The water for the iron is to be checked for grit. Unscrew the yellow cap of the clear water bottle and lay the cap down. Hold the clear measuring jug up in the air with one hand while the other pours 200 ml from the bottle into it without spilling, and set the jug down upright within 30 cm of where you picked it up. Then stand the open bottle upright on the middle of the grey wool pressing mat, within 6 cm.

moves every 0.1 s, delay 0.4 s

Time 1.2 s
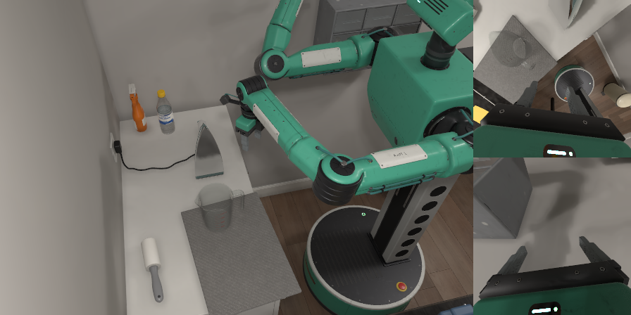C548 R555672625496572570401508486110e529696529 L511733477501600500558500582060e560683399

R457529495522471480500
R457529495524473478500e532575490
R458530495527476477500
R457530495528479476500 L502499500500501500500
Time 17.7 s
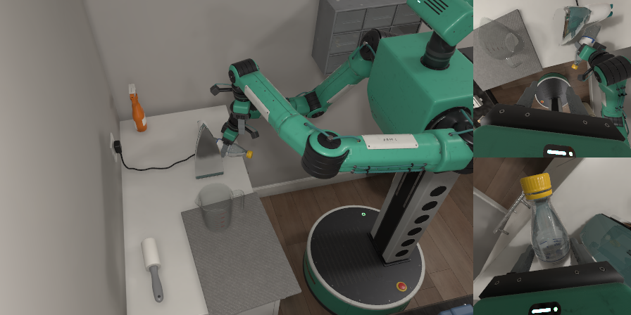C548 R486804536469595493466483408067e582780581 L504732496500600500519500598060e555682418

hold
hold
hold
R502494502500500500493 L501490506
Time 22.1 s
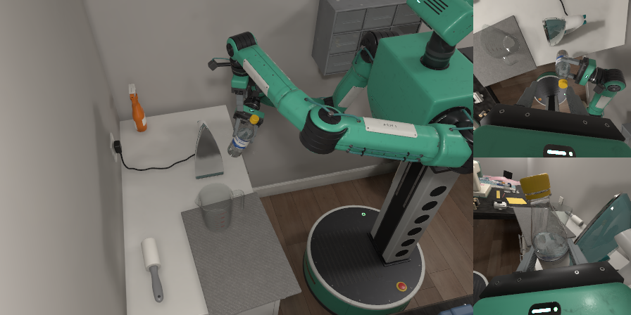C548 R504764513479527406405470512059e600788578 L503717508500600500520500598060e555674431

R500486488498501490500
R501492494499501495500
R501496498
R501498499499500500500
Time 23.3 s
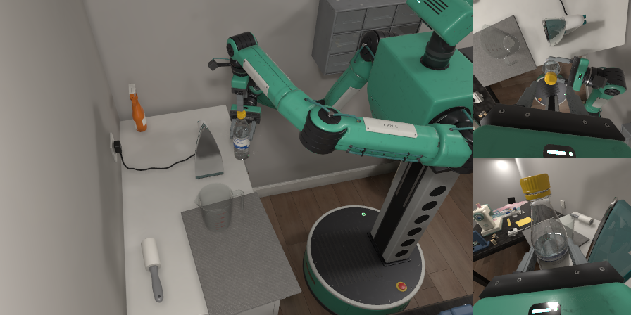C548 R503755504483526405402500518059e592786573 L503719507500600500520500598058e555675431

L502506499
L502501499
hold
L502499499500500500492
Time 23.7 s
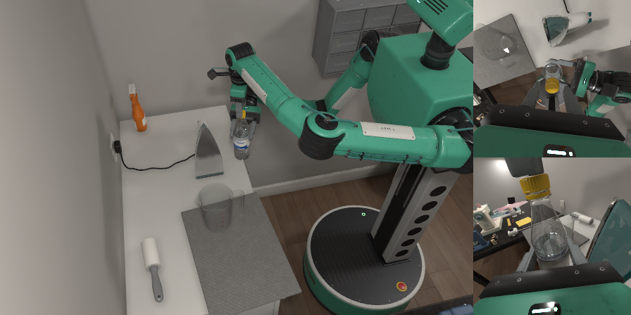C548 R503755504483526405402500518059e592786573 L502727507501600500520500598048e554680430

hold
L501499499500500500492
hold
L502499499500500501492
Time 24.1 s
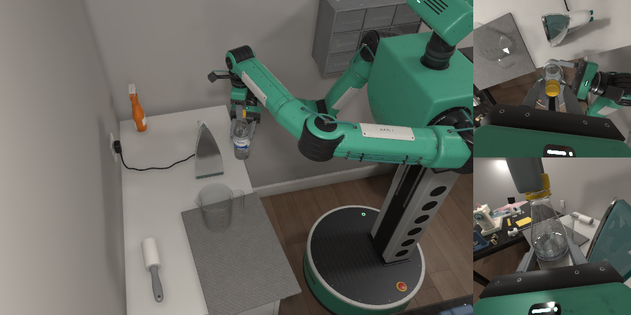C548 R503755504483526405402500518059e592786573 L502728507501600500520500598040e554680430

hold
L502498498500500500492
hold
L501499499
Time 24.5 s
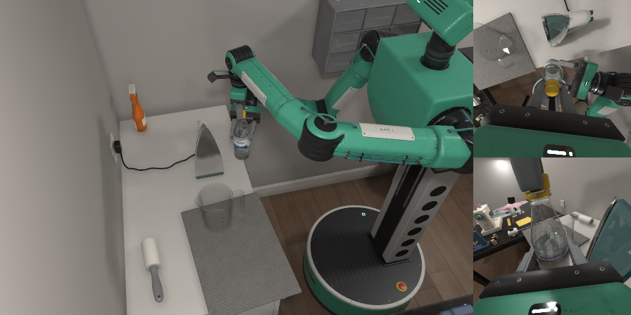C548 R503755504483526405402500518059e592786573 L502728507501600500520500598031e554680430

hold
hold
L502499499500487500500
L502499499500472501500
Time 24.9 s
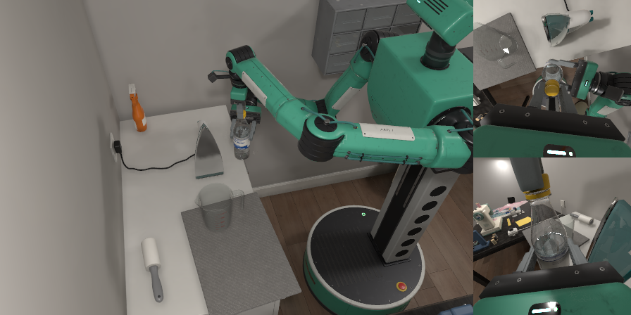C548 R503755504483527405402500518059e592786573 L502728507500600500520500598031e554680430

L501499499500457501500
L501499499500448501500
L501498499500444501500
L502499499500445501500
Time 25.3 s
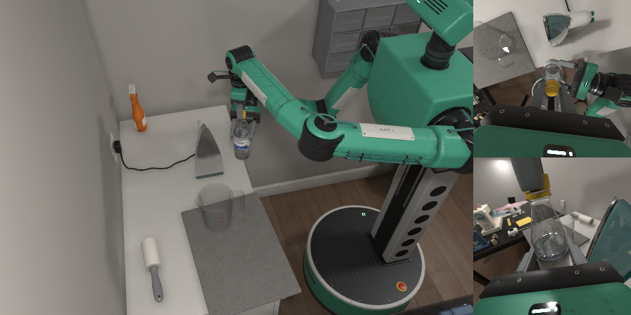C548 R503755504484526405401500517058e592786573 L502728507501600500501500600031e554680430

L502499499500445501500
L502499499500444501500
L501499499500444501500
L501499499499444501500
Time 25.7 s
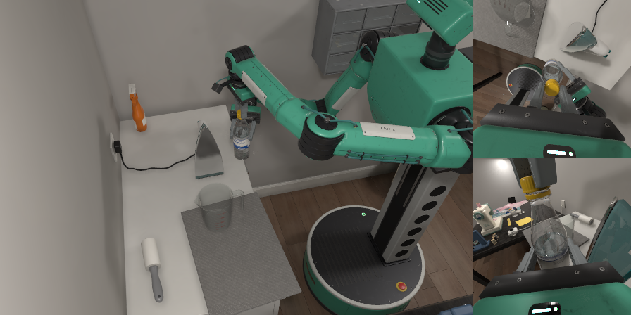C548 R503755504483526405402500518059e592786573 L502728507501600500438501578031e554678430

L501499499499445501500
L502500499499445502500
L502500498499444502500
L501500498499444501500
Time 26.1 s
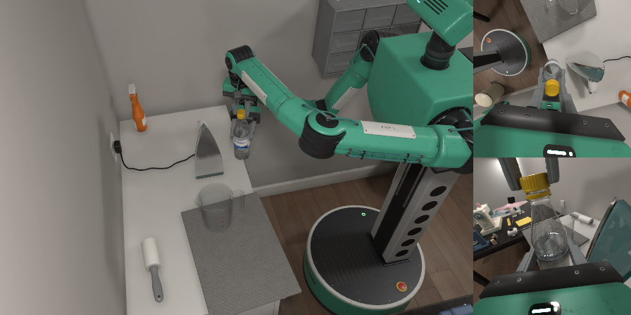C548 R503755504483526405402500518059e592786573 L502728507501600500400501508031e555677431

L501500498499445501500e501494503
L501500499499445501500
L502500499498444501500
L502500498498445501500
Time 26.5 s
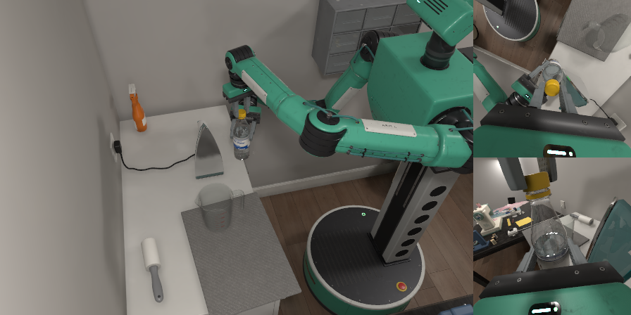C548 R503755504483526405402499518059e592786573 L502728507501600500426501432031e555675430

L502500498499445501500
L502500498499445501500
L501500498498444500500
L502501499498444500500
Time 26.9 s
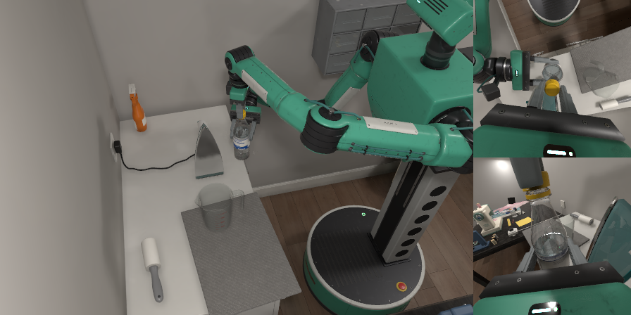C548 R503755504483526405402500517059e592786573 L502728507501600501499501400031e556672430

L502501499498445500500
L502501498499446500500
L502501498499454500500
L502500498499464500500
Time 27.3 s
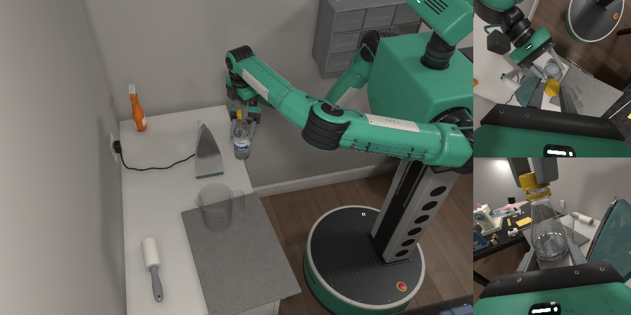C548 R503755504483526405402500518059e592786573 L502728507500600501579500439031e556669431

L502497499499480500500
L502494499
L502494499
hold
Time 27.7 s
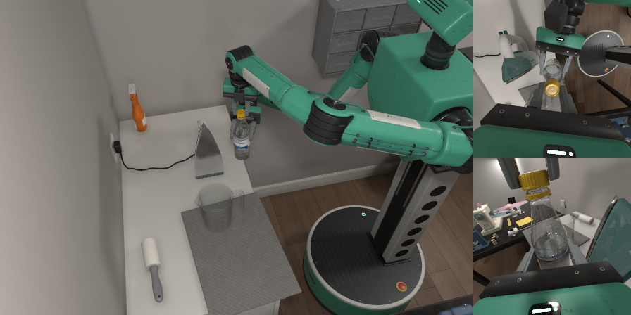C548 R503755504483527405402500518059e592786573 L502727507500600500600500502031e557666432

L502498499500500500500
hold
L502498499
L502491499
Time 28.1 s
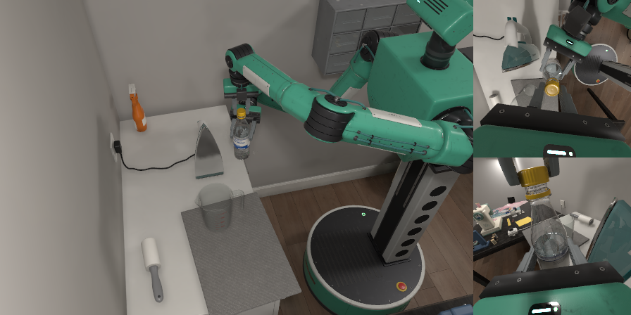C548 R503754504483526405402500518059e592786573 L502726507500600500600500508031e557665432

L502484496500502500500
R502498499 L503485487500507500500
R502498498 L505492476500514500500
L505505463501521500500e502501465
